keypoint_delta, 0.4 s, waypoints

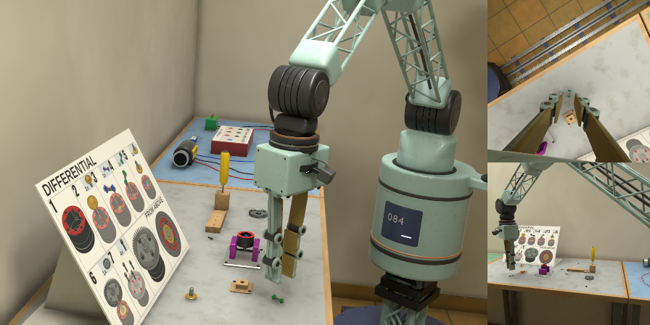R 109 511 1078, 0 100 0, -70 0 -72, 30. Base. Camera 584, 2 28 96, 100 -7 0

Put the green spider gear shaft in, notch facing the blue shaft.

R500516499493500492508500508 B500500500
